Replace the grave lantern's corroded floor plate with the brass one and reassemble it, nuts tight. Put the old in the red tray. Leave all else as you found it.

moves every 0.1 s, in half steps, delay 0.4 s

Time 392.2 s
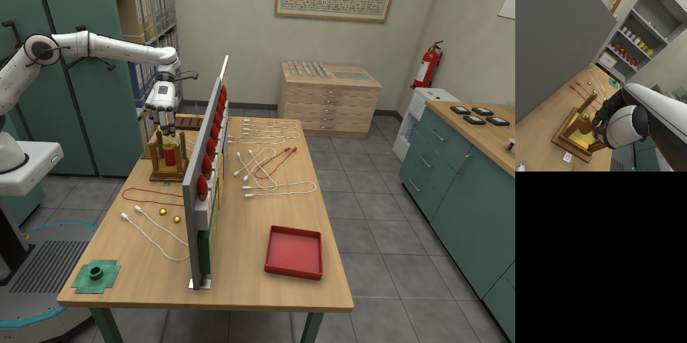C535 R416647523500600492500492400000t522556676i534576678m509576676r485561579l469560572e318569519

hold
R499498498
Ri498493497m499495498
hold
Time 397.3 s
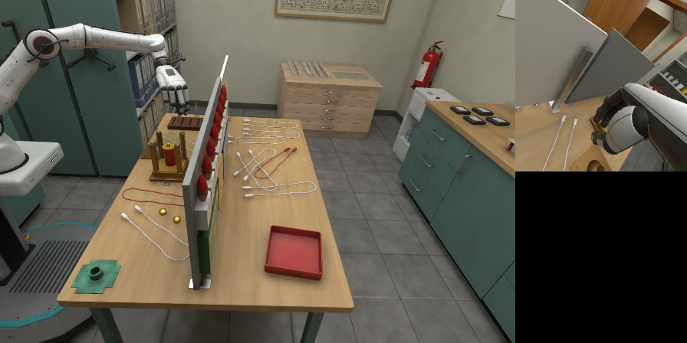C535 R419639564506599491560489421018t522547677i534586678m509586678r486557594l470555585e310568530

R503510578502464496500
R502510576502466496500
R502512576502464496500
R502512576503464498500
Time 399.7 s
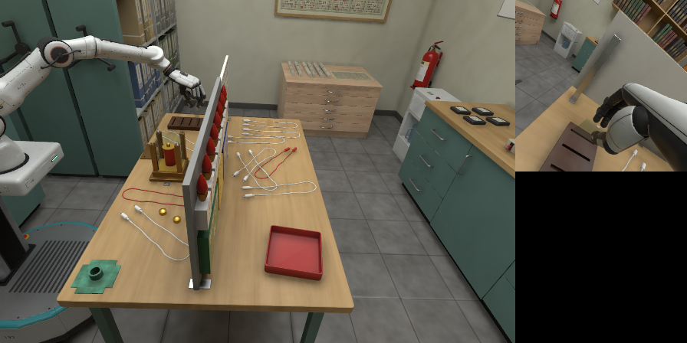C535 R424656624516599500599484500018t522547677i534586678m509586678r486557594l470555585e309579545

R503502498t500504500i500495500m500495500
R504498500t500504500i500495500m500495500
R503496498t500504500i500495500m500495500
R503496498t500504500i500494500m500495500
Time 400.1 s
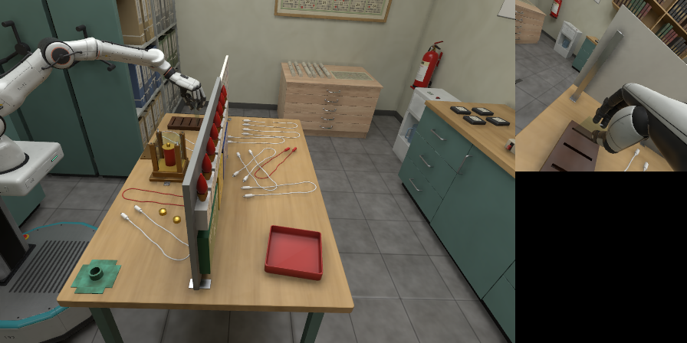C535 R424659623516599500599484500012t522550677i534582678m509583678r486557594l470555585e310580545

R505498497t500501500i499499500m500499500
R503498498t500506498i499498499m500498499r500500498l500500498
R502498496t501512495i498496497m499496497r500500496l501500496
R501498497t501515495i498493497m499494497r500500496
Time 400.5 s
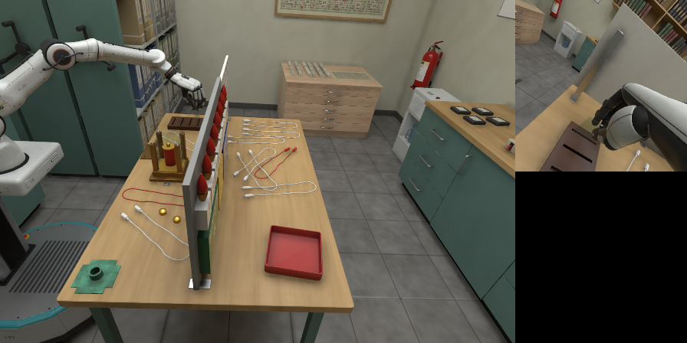C535 R425659624516599500599484500002t522554677i534577678m509577678r486557594l470555585e311581545

Rr500500496l501501496
Ri499493498m500493497r500500496l501501496
Rr500500496
Rr500501496l500501497
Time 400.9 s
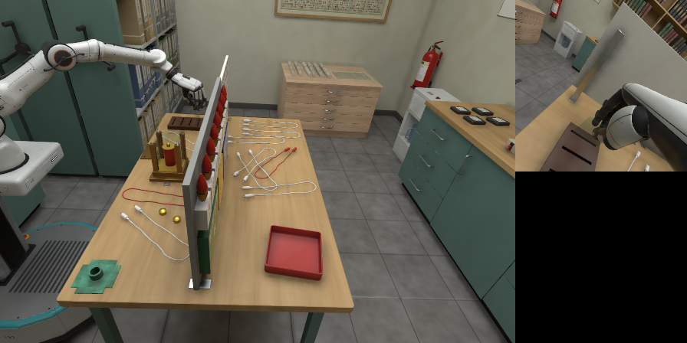C535 R426659623516599500599484500000t522555676i533576678m509576678r486557591l470556582e311582546

Rr500501496l500501497
hold
Rr499501496l500501497
R499492498
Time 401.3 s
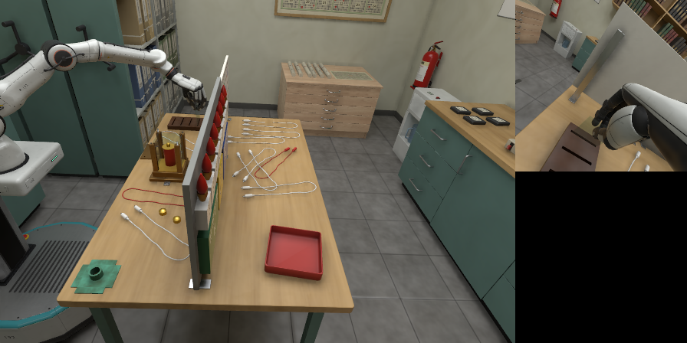C535 R426659624516599500599484500000t522556676i534576678m509576678r486557587l470557578e311583546

R499486498
R498478497r500502498l500501499
R498468497
R498448497500502500500
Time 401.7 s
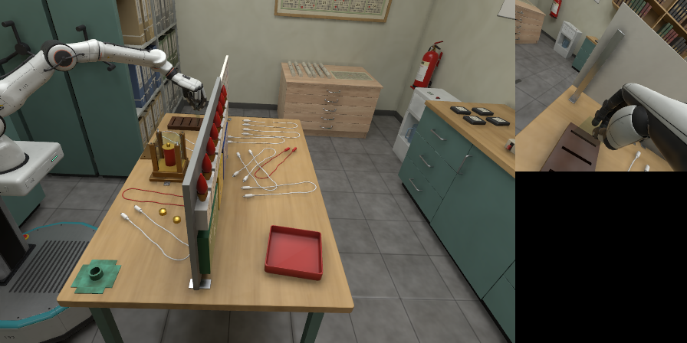C535 R426659624516599500599484500000t522556676i534576678m509576678r486558582l470558574e311583546

R496432490500504500500r499502499
R494430464500510500500
R494440436503520501500
R493448415504526502500
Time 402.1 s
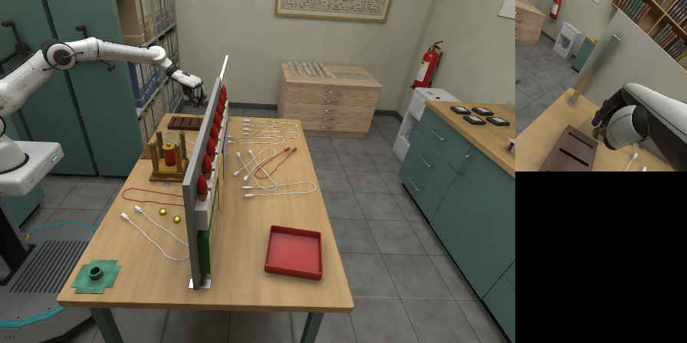C535 R426654623516599500599484500000t522556676i534576678m509576678r486560580l469559573e311582545

R492454406504528502500
R491456405503530501500
R491456405501532502500
R489456406501532502500
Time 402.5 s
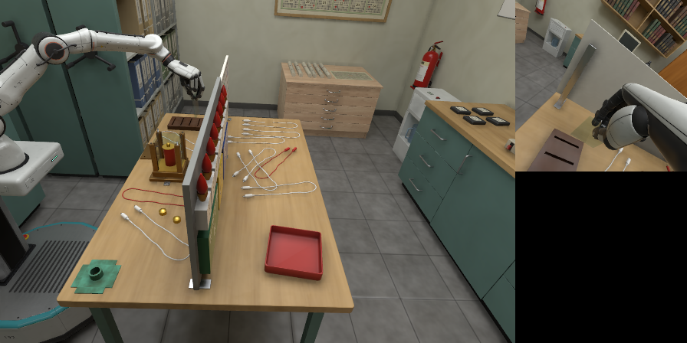C535 R426640614516599500598484489000t522556676i534576678m509576678r485561579l469559572e309575541

R491456405501530502500
R491458405501530502500
R491460409501528502500
R492468430501522502500
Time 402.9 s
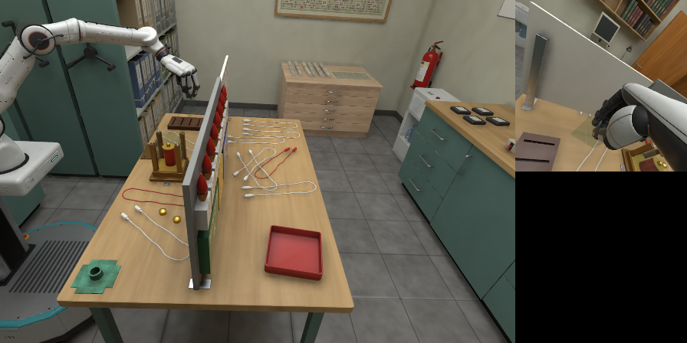C535 R424631594515599501593486467000t522556676i534576678m509576678r485561579l469559572e304565533

R493478455501516502500
R497490476
hold
hold
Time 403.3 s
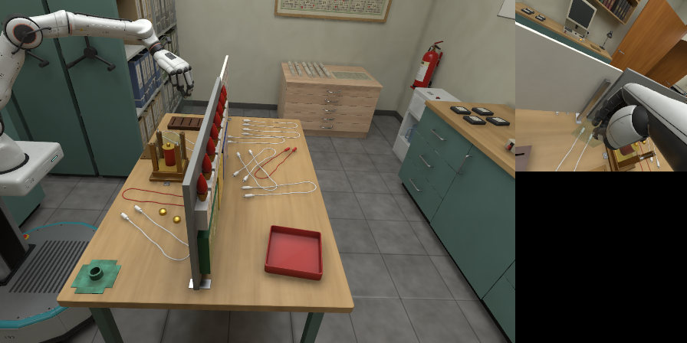C535 R422622574515599500584487448000t522556676i534576678m509576678r485561579l469559572e300558525

hold
R495490484498504501500
R495478465500510500500
R495464442503518498500
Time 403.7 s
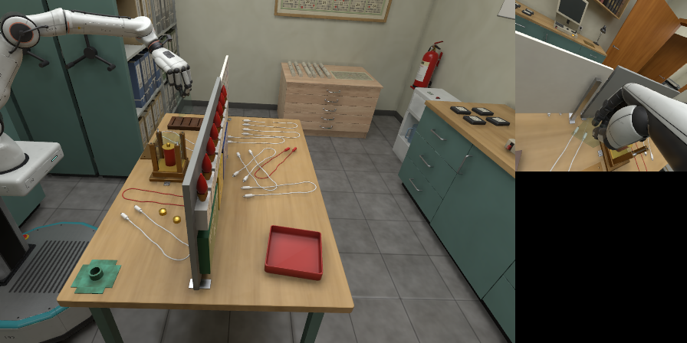C535 R422621570514599500581488443000t522556676i534576678m509576678r485561579l469559572e300557523

R492456423503526498500
R491456409503528498500
R490464407504530500500
R491472405502530499500
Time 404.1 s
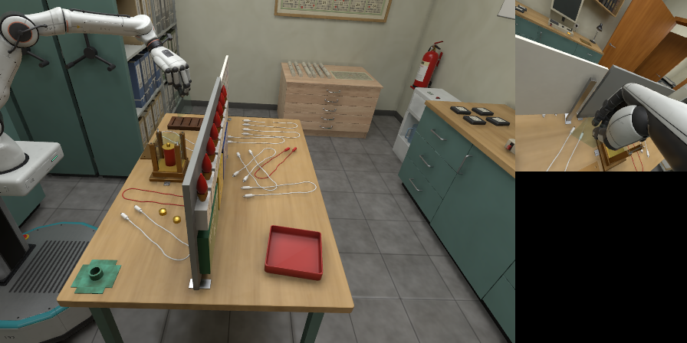C535 R422618566514599499578488439000t522556676i534576678m509576678r485561579l469559572e299557522

R491478405502532499500
R490486403502532499500
R491494400502532499500
R491504398501534497500
